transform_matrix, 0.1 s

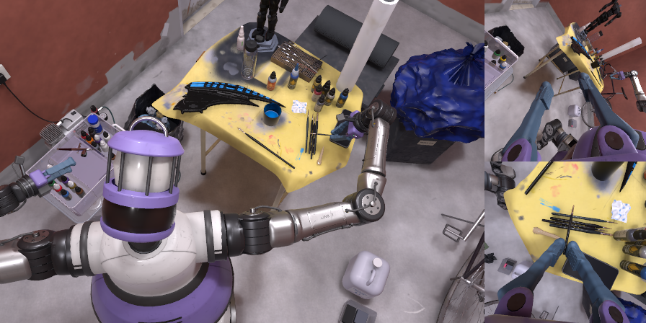R 432 -624 883, 17 42 -89, 93 -36 1, 4. L 384 282 903, 61 -72 -34, -6 -46 88, 45. Camera -224 -129 2102, 43 -11 -90, -12 -99 7
right matrix: 0.315 0.934 0.171 0.432 0.832 -0.358 0.424 -0.624 0.457 0.009 -0.889 0.883; gripper: 0.004
left matrix: 0.792 -0.059 0.608 0.384 0.517 -0.463 -0.720 0.282 0.324 0.884 -0.336 0.903; gripper: 0.045

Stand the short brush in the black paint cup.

right matrix: 0.222 0.970 0.094 0.447 0.906 -0.241 0.349 -0.604 0.362 0.008 -0.932 0.899; gripper: 0.000
